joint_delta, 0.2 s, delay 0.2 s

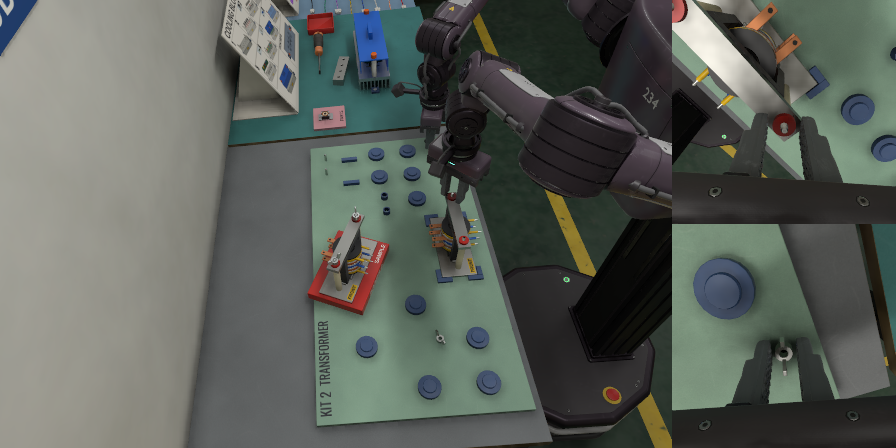R joints 112 69 -130 119 -69 -2 -27, 382 -317 806, 0 0 -100, -28 -96 0, 20. L joints 116 3 -110 104 -66 21 56, 385 -53 904, 0 0 -100, 71 -70 0, 26. Torso joints 659. Base. Camera 587 587 1659, 4 -61 -79, -100 4 -9

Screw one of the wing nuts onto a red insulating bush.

R504503502504494502502487 L503501503499496504503505
